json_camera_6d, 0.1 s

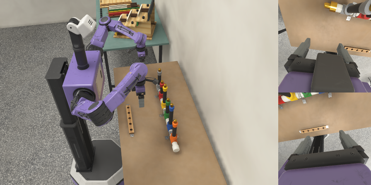R 7 36 1457, 5 72 69, 13 68 -72, 94. L 17 -209 1852, 4 73 69, 13 68 -72, 94. Base. Camera 2146, -4 -72 -69
{"right": {"position": [0.007, 0.036, 1.457], "rotation": [0.991, -0.122, 0.061, 0.128, 0.680, -0.722], "gripper": 0.094}, "left": {"position": [0.017, -0.209, 1.852], "rotation": [0.991, -0.116, 0.063, 0.126, 0.678, -0.724], "gripper": 0.094}, "base": [0.000, 0.000, 0.000]}

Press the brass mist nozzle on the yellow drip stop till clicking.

{"right": {"position": [0.007, 0.037, 1.458], "rotation": [0.991, -0.118, 0.064, 0.128, 0.680, -0.722], "gripper": 0.094}, "left": {"position": [0.017, -0.209, 1.852], "rotation": [0.991, -0.116, 0.063, 0.125, 0.679, -0.724], "gripper": 0.094}, "base": [0.000, 0.000, 0.000]}
